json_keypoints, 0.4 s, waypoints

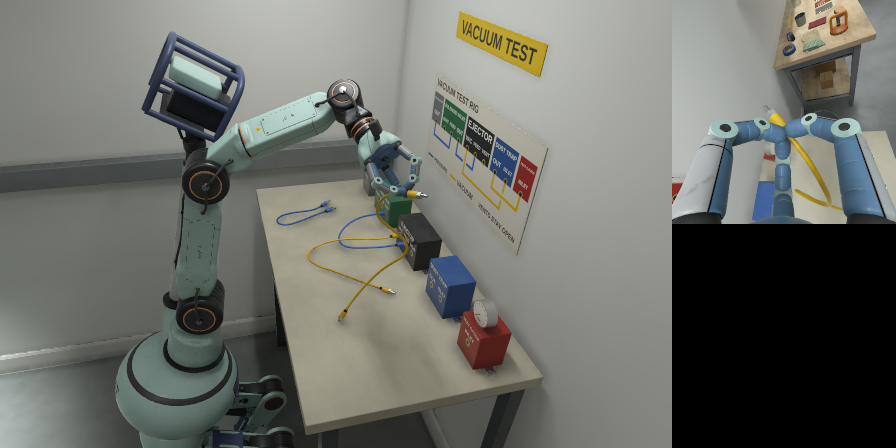R 422 -231 458, 29 -83 -47, -63 20 -75, 2, tips 0 -6 129, 10 4 133, -10 4 134. Base. Camera 79 -973 911, 22 81 -55, 97 -24 2
{"arm": {"points": [387.3, -130.6, 514.7, 429.3, -232.7, 466.5, 415.3, -228.4, 450.1], "thumb": [0.0, -5.9, 129.0], "index": [10.0, 3.9, 133.2], "middle": [-9.6, 3.7, 133.5]}, "base": [0.0, 0.0, 0.000]}

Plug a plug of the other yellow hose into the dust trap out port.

{"arm": {"points": [387.2, -130.6, 514.8, 428.6, -232.5, 465.8, 415.9, -228.5, 450.8], "thumb": [0.0, -1.4, 126.1], "index": [-4.8, -2.5, 121.4], "middle": [5.4, -2.7, 121.7]}, "base": [0.1, 0.0, 0.000]}
